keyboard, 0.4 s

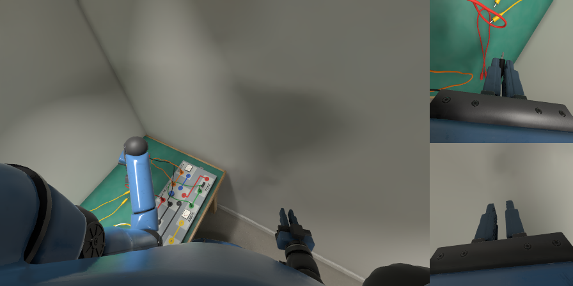R 253 645 144, 14 49 86, -99 0 16, 18. L -376 702 351, -45 89 7, -88 -46 12, 10. Base. Camera 890, 0 82 57, 100 0 0

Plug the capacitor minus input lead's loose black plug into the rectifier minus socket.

L> d27 r14 s28 i10 q12 j2 x10
